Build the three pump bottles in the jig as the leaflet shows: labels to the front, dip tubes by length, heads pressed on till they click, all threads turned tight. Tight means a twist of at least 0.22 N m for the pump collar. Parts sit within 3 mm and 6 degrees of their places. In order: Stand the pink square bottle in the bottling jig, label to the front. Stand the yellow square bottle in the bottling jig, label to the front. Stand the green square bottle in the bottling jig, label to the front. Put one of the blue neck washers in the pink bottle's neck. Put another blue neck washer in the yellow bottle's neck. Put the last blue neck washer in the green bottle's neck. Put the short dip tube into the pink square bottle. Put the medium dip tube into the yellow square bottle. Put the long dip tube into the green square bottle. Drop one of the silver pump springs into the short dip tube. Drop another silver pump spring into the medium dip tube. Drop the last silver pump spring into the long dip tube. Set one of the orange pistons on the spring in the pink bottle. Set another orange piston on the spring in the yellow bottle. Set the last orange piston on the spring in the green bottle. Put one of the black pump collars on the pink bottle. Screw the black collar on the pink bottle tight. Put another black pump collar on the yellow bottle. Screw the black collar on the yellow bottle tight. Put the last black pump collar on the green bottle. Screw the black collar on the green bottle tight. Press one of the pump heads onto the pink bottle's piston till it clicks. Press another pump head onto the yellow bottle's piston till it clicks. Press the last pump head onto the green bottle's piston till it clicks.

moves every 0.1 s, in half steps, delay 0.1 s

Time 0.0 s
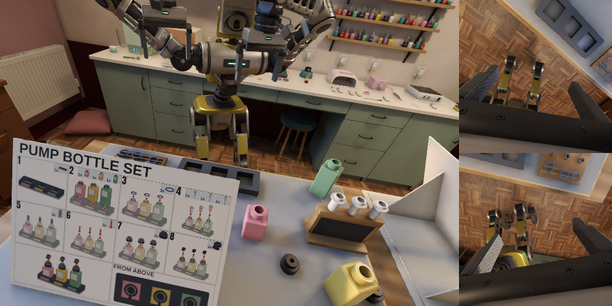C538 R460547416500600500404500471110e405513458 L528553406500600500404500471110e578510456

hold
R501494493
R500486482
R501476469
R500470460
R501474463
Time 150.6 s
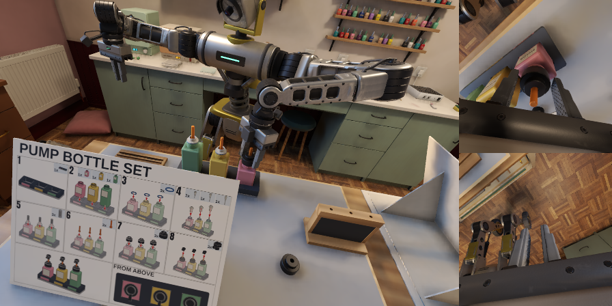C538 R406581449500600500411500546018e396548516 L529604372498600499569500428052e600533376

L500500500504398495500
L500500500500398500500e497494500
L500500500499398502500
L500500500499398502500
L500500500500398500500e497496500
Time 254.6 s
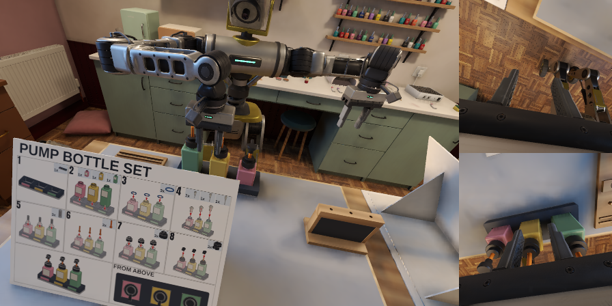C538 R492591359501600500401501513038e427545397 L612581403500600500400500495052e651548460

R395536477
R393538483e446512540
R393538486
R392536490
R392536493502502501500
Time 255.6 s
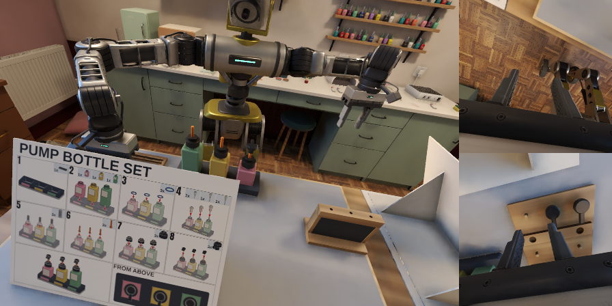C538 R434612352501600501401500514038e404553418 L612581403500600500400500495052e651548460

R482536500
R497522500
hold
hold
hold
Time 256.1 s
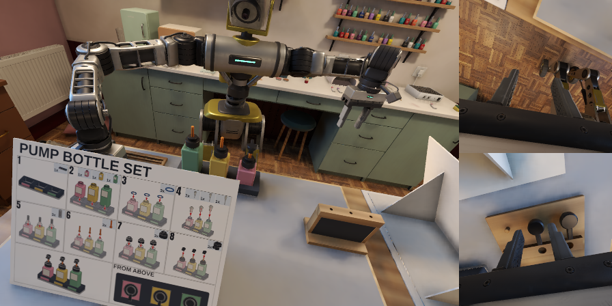C538 R430619352500600501401500514038e404555419 L612581403500600500400500495052e651548460

R503516500
R502530501497500500500
R500534500
R500526500
R500516500
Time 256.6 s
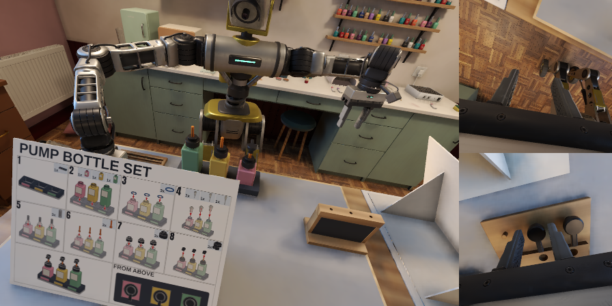C538 R430625352500600500401500514038e404557418 L612581403500600500400500495052e651548460

hold
hold
R500498500500500500479
hold
hold
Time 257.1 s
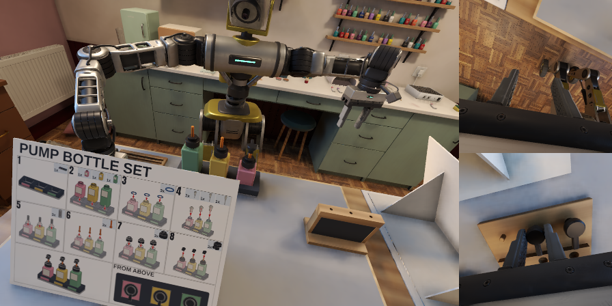C538 R430626352500600499401500514026e404557419 L612581403500600500400500495052e651548460

hold
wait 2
R500476500
R508452499e498480499
R542436495e509476484
R576434490e522476466
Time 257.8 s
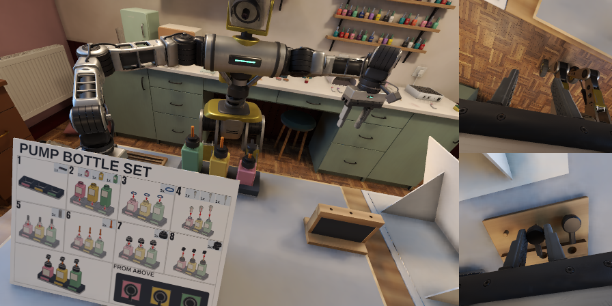C538 R431619352500600499401500514026e404554418 L612581403500600500400500495052e651547460

R598438485
R610444487
R613446493
R612444500
R609444513
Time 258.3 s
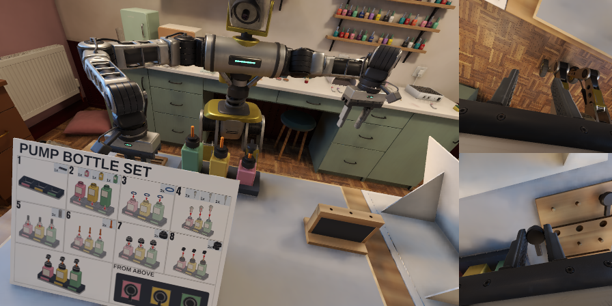C538 R460602349500600499401500514026e416549405 L612581403500600500400500495052e651548460

R606444524
R603444540
R598444552500498500500
R592446562
R586448568e540462482
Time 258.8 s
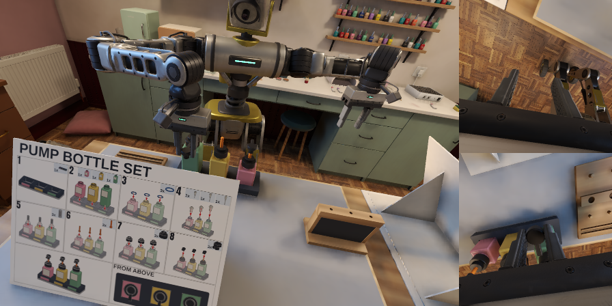C538 R488587360500600499401500513026e428542397 L612581403500600500400500495052e651548460

R581454569
R575468563
R549500541
R521524516
R503524503
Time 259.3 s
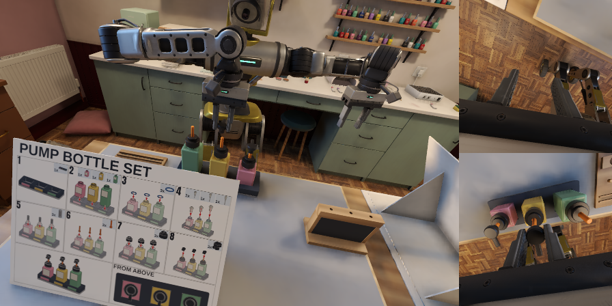C538 R506580375499600499401500513026e437537393 L613582403500600500400500495052e651548460

hold
R500500500
hold
R500500500
R500504500500496500500
R502508501500494500500
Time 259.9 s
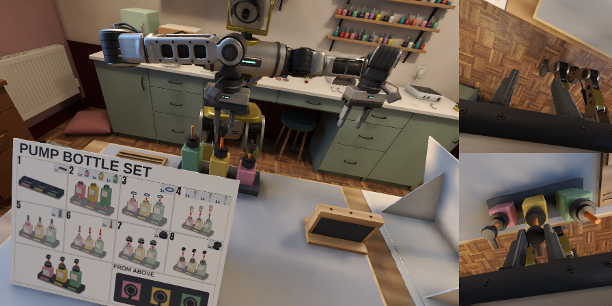C538 R506582375500600499401500513026e437538393 L612581403500600500400500495052e651548460

R502512501
R500512500
R500510500
R500506500
hold
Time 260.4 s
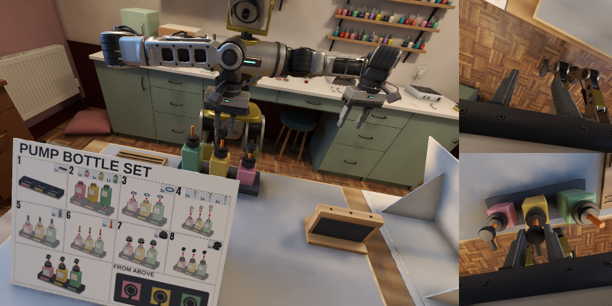C538 R506585375500600499401500511026e437539393 L612581403500600500400500495052e651548460

hold
R500510500
R500514500
R497518500
R497522500
R500522500
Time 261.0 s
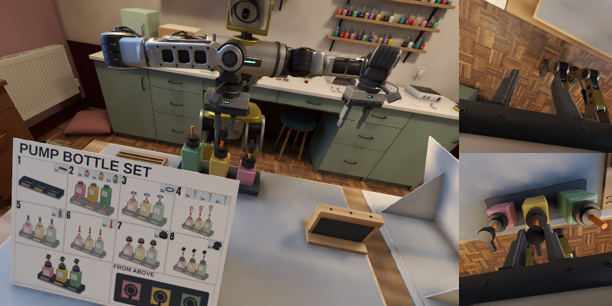C538 R506586375500600499401500511026e437540393 L612581403500600500400500495052e651548460

R500526500
R498530499
R497534500503500500500
R497534500
hold
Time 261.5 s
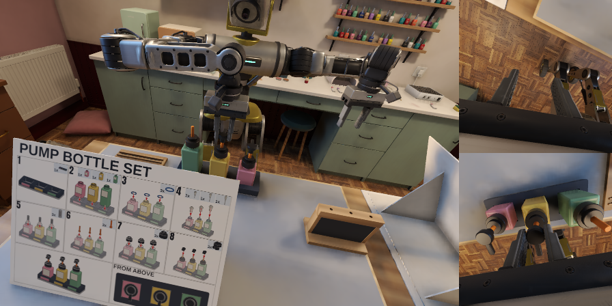C538 R506587375501600499401501511026e436541393 L612581403500600500400500495052e651548460

hold
R499520502
R499512502
R499506502
R500502500
R500500500
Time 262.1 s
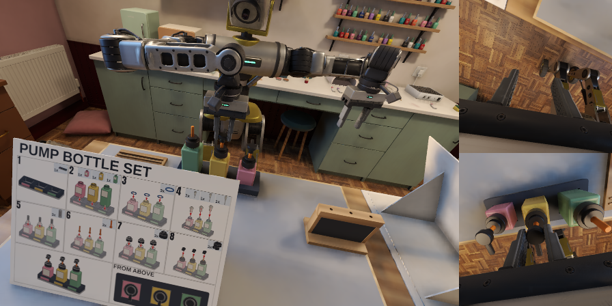C538 R506587375501600499401501511026e436541393 L612582403500600500400500495052e651548460

R500500500500500500512
hold
hold
hold
hold
